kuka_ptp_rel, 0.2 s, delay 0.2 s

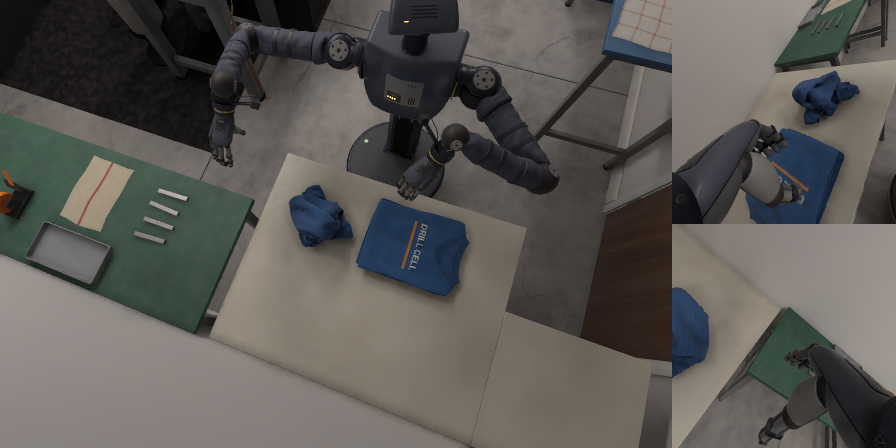R joints 55 86 -28 108 83 -82 19, 476 -453 1082, 0 0 -100, 100 1 0, 96, tips 15 -12 123, 21 106 124, 4 106 125, -13 107 122, -28 104 102. L joints 82 50 -52 135 80 -91 47, 402 122 1065, 0 0 -100, -83 55 0, 56, tips 15 -11 125, 21 -82 126, 4 -82 125, -12 -83 122, -28 -85 109. Torso joints 640. Base. Camera 862 130 2196, -22 -16 -96, -35 93 -8

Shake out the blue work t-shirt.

R: PTP_REL {A1 0.03, A2 -0.02, A3 0.02, A4 0.05, A5 -0.03, A6 -0.05, A7 0.05}
L: PTP_REL {A1 -0.64, A2 -5.88, A3 -2.61, A4 -3.03, A5 -2.74, A6 1.84, A7 -2.37}
L: GRIP(55.8)
